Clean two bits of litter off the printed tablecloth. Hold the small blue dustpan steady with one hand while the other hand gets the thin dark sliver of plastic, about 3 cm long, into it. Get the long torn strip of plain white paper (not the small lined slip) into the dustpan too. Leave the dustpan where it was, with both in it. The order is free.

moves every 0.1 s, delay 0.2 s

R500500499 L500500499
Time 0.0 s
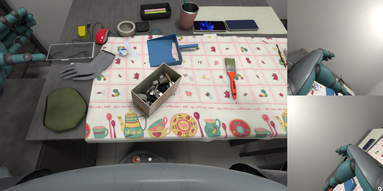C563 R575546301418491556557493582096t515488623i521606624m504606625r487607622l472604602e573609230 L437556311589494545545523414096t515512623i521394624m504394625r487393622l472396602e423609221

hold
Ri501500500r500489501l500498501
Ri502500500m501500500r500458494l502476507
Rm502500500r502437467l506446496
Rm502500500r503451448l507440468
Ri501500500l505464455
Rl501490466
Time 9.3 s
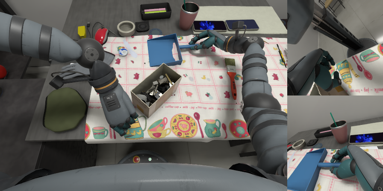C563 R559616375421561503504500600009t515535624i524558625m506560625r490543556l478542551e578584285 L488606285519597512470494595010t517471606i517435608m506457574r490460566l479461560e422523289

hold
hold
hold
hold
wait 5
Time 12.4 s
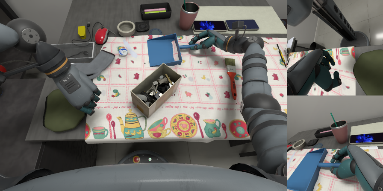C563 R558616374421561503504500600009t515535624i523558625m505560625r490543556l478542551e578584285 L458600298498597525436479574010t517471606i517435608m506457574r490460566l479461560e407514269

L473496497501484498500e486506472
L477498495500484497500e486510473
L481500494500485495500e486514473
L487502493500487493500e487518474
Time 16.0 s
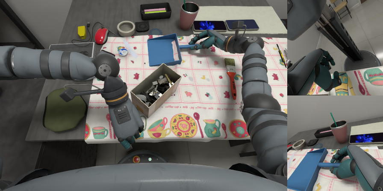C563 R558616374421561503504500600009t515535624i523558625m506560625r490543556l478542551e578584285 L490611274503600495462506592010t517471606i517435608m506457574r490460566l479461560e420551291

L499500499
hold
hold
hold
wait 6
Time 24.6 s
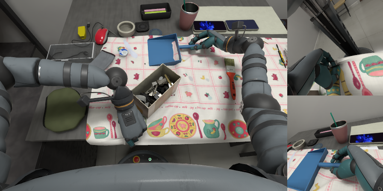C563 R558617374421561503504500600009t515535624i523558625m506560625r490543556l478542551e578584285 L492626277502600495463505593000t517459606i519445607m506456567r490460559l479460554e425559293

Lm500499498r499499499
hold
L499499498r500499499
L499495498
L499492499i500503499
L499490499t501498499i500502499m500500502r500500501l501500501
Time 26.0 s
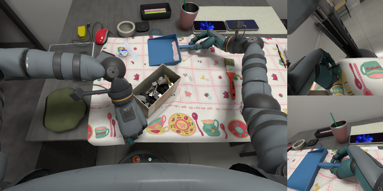C563 R558616374421561503504500600009t515535624i523558625m506560625r490543556l478542551e578584285 L492616277502600495463505593000t517460607i519445608m506457567r490458560l479460554e424553293

hold
hold
hold
hold
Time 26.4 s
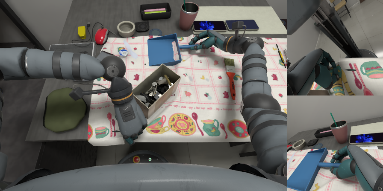C563 R558617374421561503504500600009t515535624i523558625m506560625r490543556l478542551e578584285 L492615277502600495463505593000t517460607i519445608m506457568r490458560l479460555e424553293

hold
hold
hold
L499505498
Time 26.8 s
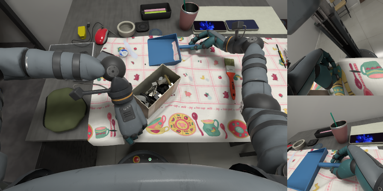C563 R558617374421561503504500600009t515535624i523558625m506560625r490543556l478542551e578584285 L492615277502600495463505593000t517460607i519445608m506457568r490458560l479460555e424553293

L499510497
L500511498m500499500
L500511498
L499512498m500500499
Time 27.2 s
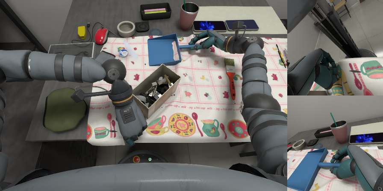C563 R558617374421561503504500600009t515535624i523558625m506560625r490543556l478542551e578584285 L492618276502600495463505593000t518460607i519445608m507457568r490458560l479460555e424554293

L499512498m500500499r500500499l500500499
Rt501514495m500491496 L500511498
L500510498
L499506498t500500499i500499499m500500501r500500501l501500501
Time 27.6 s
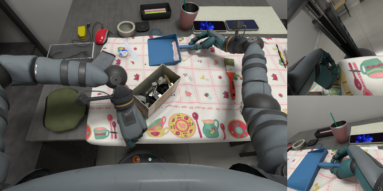C563 R558617374421561503504500600009t515535624i523558625m506560625r490543556l478542551e578584285 L492624276502600495463505593000t518459606i519445608m507456567r490458560l478460554e425557293

Lt500507501i499494500m500499503r500500503l501502503
Lt500511501i499491500m500499504r500500504l501502503
Lt500510502m500499504l500502503
Lt500506501r500500502l500500502
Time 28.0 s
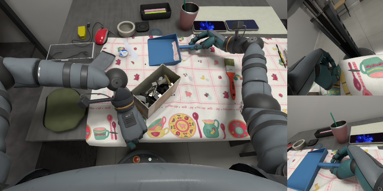C563 R558617374421561503504500600009t515535624i523558625m506559625r490543556l478542551e578584285 L493626276502600495463505593000t518463607i518441607m507455569r490459562l479461556e425559293

Lt500502499r500500502
Lm500502502l500499501
L499499499t500501499r500501501
L499492499r500501501l500500501
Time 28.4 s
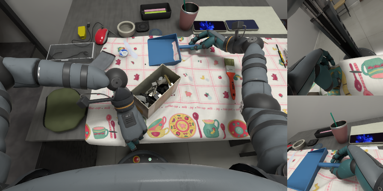C563 R558617374421561503504500600009t515535624i523558625m506559625r490543556l478542551e578584285 L492626276502600495463505593010t518470607i518436608m507455572r490459565l479461558e425559293

L497483500500501500500
L492478500500505500500
L488478501500509500500
L486484502500512500500
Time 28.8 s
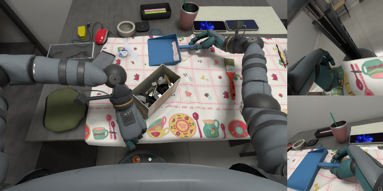C563 R558617374421561503504500600009t515535624i523558625m506559625r490543556l478542551e578584285 L492621276502600495464505593010t518471606i518436608m507457574r490460566l479461559e424557293

L484491503500513500500
L486495502500512500500
L490497501500509500500
L495498500500505500500
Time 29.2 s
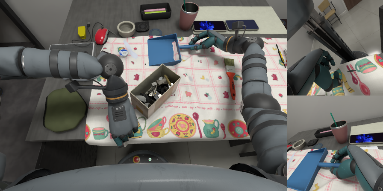C563 R558617374421561503504500600009t515535624i523558625m506559625r490543556l478542551e578584285 L485615277501600495482505598010t518471606i518436607m507457574r490460566l479461559e423552293

hold
L499500499
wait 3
L494506500500505500500t500499500i500501500
L488513500500510500500t500497499i500503499m500500499r500500499l500499499
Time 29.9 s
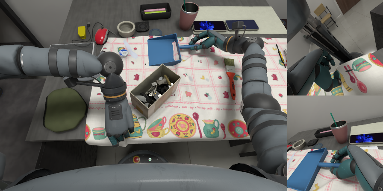C563 R558617374421561503504500600009t515535624i523558625m506559625r490543556l478542551e578584285 L483614277501600495488505599010t518471606i518436607m507457574r490460566l479461559e423552293

L486518499500511500500t500499500i500501500m499500500r500500501l501500500
L487522499500510500500t500497499i500502499m500500499r500500499l501500499
L492521499500506500500t500500501i500500501m500500501r500500501l500500501
L497516499t500499500i500501500r499500500l500499500
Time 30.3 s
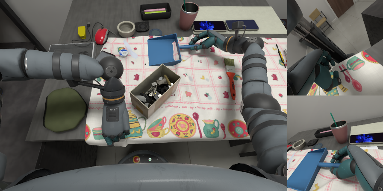C563 R558617374421561503504500600009t515535624i523558625m506559625r490543556l478542551e578584285 L479619278500600494500506600007t518469606i518438607m506457573r490460566l479461559e423554292

L499508499t500501501i500500501r500500501l500500501
L500502499
hold
hold
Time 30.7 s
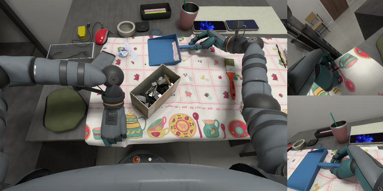C563 R558617374421561503504500600009t515535624i523558625m506559625r490543556l478542551e578584285 L477626278500600494505506600006t518468606i518438608m506457574r490460566l479461559e424557292

L499500499
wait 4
L499501499
L499502499
L499503499
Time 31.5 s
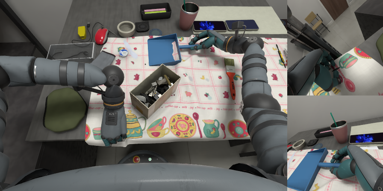C563 R558617374421561503504500600009t515535624i523558625m506559625r490543556l478542551e578584285 L478626278500600494505506600006t518469606i518438608m506457574r490460566l479461560e424557292

hold
hold
L499502499
Lt500501502
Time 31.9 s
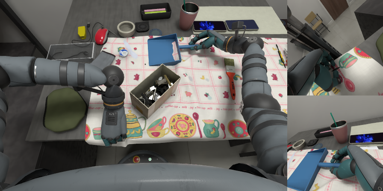C563 R558617374421561503504500600009t515535624i523558625m506559625r490543556l478542551e578584285 L477626278500600495505505600006t518468606i518438608m506457574r490460566l479461560e424557292

Li500499500
hold
Lt500502502
hold
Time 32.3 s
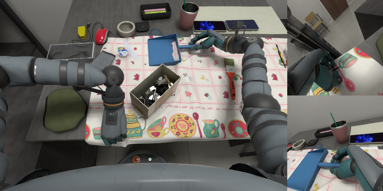C563 R558617374421561503504500600009t515535624i523558625m506559625r490543556l478542551e578584285 L477626278500600495505505600006t517468606i518437608m506457574r490460566l479461560e424557292

hold
Li500501500
hold
hold
Lt500503503
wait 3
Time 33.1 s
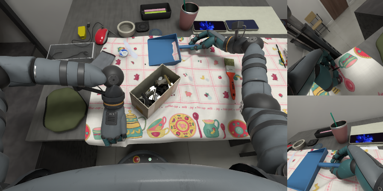C563 R558617374421561503504500600009t515535624i523558625m506559625r490543556l478542551e578584285 L477626278500600495505505600006t517468606i518438608m506457574r490460566l479461560e424557292

Lt500503502
hold
hold
hold
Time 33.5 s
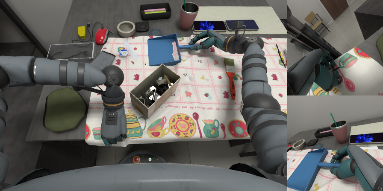C563 R558617375421561503504500600009t515535624i523558625m506559625r490543556l478542551e578584285 L477626278500600495505505600006t517468606i518438608m506457574r490460566l479461560e424557292

Lt500504503
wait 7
Lt500504502
hold
hold
hold
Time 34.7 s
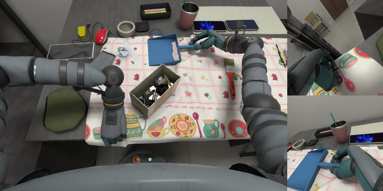C563 R558617375421561503504500600009t515535624i523558625m506559625r490543556l478542551e578584285 L477626278500600495505505600006t517469606i518438608m506457574r490460566l479461560e424557292

hold
hold
hold
hold
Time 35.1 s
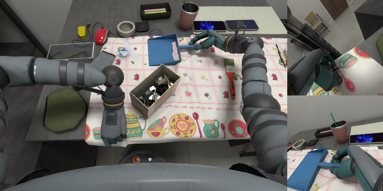C563 R558616375421561503504500600009t515535624i523558625m506559625r490543556l478542551e578584285 L477626278500600495505505600007t517469606i518438608m506457574r490460566l479461560e424557292

Lt500503502
Lt500502502i500502500
Lt500497501i500505500
L500502499
L500501499t500497501i501505500
Lt500497500i501505500
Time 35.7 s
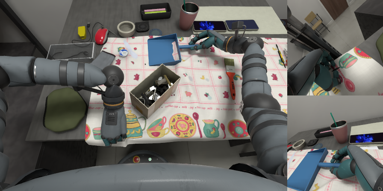C563 R558617375421561503504500600009t515535624i523558625m506559625r490543556l478542551e578584285 L477626278500600495505505600005t517468606i518440608m506457574r490460566l479461560e424557292

Li501505500
L499502498t500497500i500505499
Lt500497500i500505499
Lt500497500i500505499
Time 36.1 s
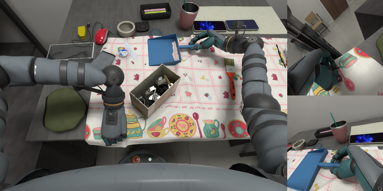C563 R558616374421561503504500600009t515535624i523558625m506559625r490543556l478542551e578584285 L478626278500600494505506600000t518464606i519445608m506457574r490460566l479461560e424557292

Lt500500499i500502499r500500499l500500499
Lt500497498i501505498m500500497r500500497l500500498
Lt500496498l501500497
Lm500500497r500500497
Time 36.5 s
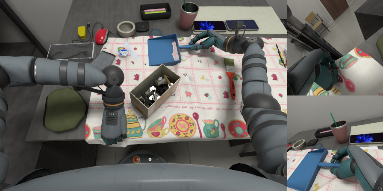C563 R558617374421561503504500600009t515535624i523558625m506559625r490543556l478542551e578584285 L478626278500600494505506600000t517463606i519447608m506457574r490460566l479461560e424557292

Lm500500497r500500497l501499497
Li501504497m500500497r500500497
Li501504497m500500497r500500497l500500498
Lm500500497r500500497l500500498
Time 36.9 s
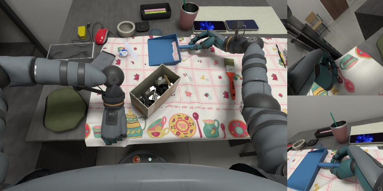C563 R558617375421561503504500600009t515535624i523558625m506559625r490543556l478542551e578584285 L478626278500600494505506600000t518461605i519448608m507457570r490460562l479461556e424557292

hold
Lm500499498r499499498l500499499
L499499500
L499496500
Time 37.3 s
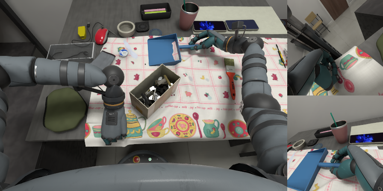C563 R558616375421561503504500600009t515535624i523558625m506559625r490543556l478542551e578584285 L478626278500600494505506600000t518461604i520448608m507457566r491460559l479460553e424557292

L499493499
R499499498 L499491498m500500499r500498499l500499499
L500491499
L500491499
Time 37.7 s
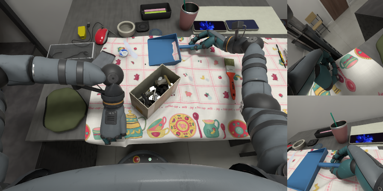C563 R558616374421561503504500600009t515535624i523558625m506559625r490543556l478542551e578584285 L477624278500600494505506600000t518461604i520448608m507456565r490459558l478459553e423556292

L499494499
hold
hold
hold
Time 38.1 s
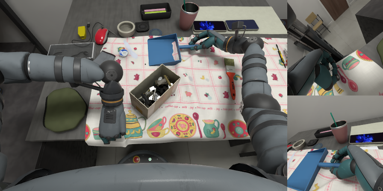C563 R558617374421561503504500600009t515535624i523558625m506559625r490543556l478542551e578584285 L477621278500600494505506600000t518461604i520448608m507456564r490457557l478458552e423555292

hold
L498491502501504500500
L496483505502508500500
L495480508503511500500
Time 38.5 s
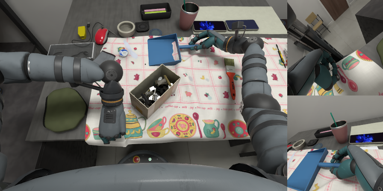C563 R558617374421561503504500600009t515535624i523558625m506559625r490543556l478542551e578584285 L477621278500600494506506600000t518461604i520448608m507456564r490457557l478458552e423555292

L495481511503513500500
L497484515504516500500
L498488517505517500500
L498490517505517500500
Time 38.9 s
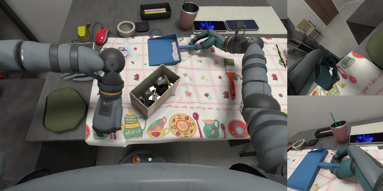C563 R558617374421561503504500600009t515535624i523558625m506559625r490543556l478542551e578584285 L475612283499600499524501597000t518461604i520448608m507456564r490457557l478458552e424549294

L498491517504518500500
L498491517504518500500e512487505
L498491518505518500500e513480505
L499492518505518500500e512482504
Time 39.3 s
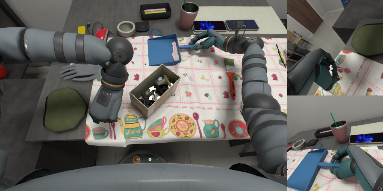C563 R558617374421561503504500600009t515535624i523558625m506559625r490543556l478542551e578584285 L475607291500600506550495587000t518461604i520448608m507456564r490457557l478458552e429545296

L500493518505518500500e511483503
L500493517505517500500e511483502
L500493518505517500500e509486501
L502494518505518500500e509488501
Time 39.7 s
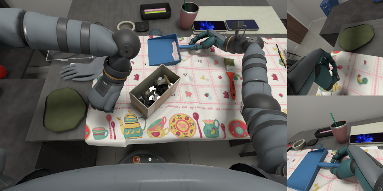C563 R558616374421561503504500600009t515535624i523558625m506559625r490543556l478542551e578584285 L475604300503599513572489569000t518461604i520448608m507456564r490457557l478458552e433536298

L503495519505518500500e509484500
L503495519505518500500e508487500
L504495519505518500500e506493500
L505496519505517500500e503495500
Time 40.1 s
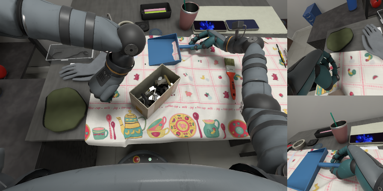C563 R558616374421561503504500600009t515535624i523558625m506559625r490543556l478542551e578584285 L476601309507598518588485546000t518461604i520448608m507456564r490457557l478458552e437529298

L505497520505517500500
L506497520504518500500
L507497519504518500500
L507498519505518499500
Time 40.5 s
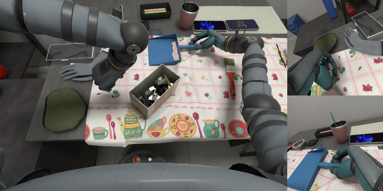C563 R558616374421561503504500600009t515535624i523558625m506559625r490543556l478542551e578584285 L479600319513597522597483519000t518461604i520448608m507456564r490457557l478458552e439527298

L507498520505518499500
L508498520505517500500
L510499520505517500500
L511500520505518499500
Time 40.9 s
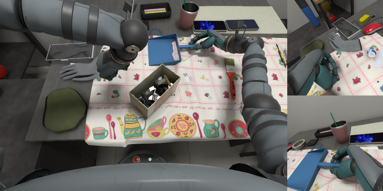C563 R558616374421561503504500600009t515535624i523558625m506559625r490543556l478542551e578584285 L483599328520595524598482490000t518461604i520448608m507456564r490457557l478458552e439526298

L511500519505518499500
L511501519505518500500
L513502519505518500500
L515502519505517499500
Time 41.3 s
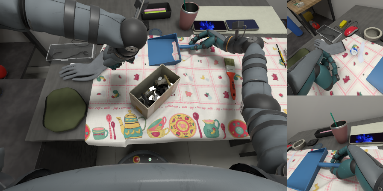C563 R558616374421561503504500600009t515535624i523558625m506559625r490543556l478542551e578584285 L488599337526593524591484463000t518461604i520448608m507456564r490457557l478458552e440526298

L515503518505517499500
L516503518505518500500
L518503518505518500500
L519505517505518499500
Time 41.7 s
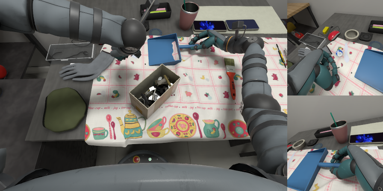C563 R558616374421561503504500600009t515535624i523558625m506559625r490543556l478542551e578584285 L495600346533592522578487438000t518461604i520448608m507456564r490457557l478458552e441528299

L520506517505517499500
L521506517505517499500
L522506517505518500500
L522506517505518500500
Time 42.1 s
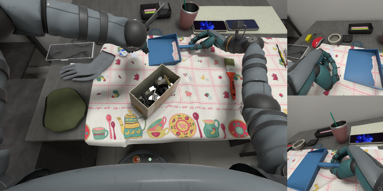C563 R558616374421561503504500600009t515535624i523558625m506559625r490543556l478542551e578584285 L506603356540590518555493417000t518461604i520448608m507456564r490457557l478458552e444532301

L523507516505518499500
L524507517505517499500
L524509517505517499500
L523514516504517499500
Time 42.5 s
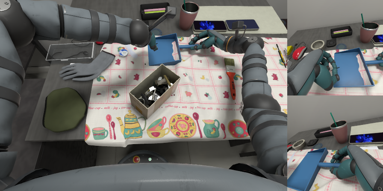C563 R558616374421561503504500600009t515535624i523558625m506559625r490543556l478542551e578584285 L515606363543589513532499405000t518461604i520448608m507456564r490457557l478458552e447536302

L521521515504516499500e520532502
L515528511504512499500
Rt500515495i499494498 L508531505502506499500
L503526501501502499500
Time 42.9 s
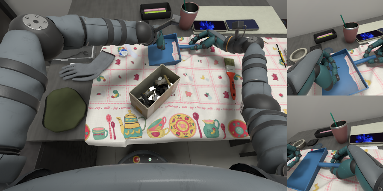C563 R558616374421561503504500600009t515535624i523558625m506559625r490543556l478542551e578584285 L525614370546588507507504400000t518461604i520448608m507456564r490457557l478458552e455545303

L501519499i500503498
L499510498t500499500i500501499
Lt500501500i500499500
Lt500502500i500499500
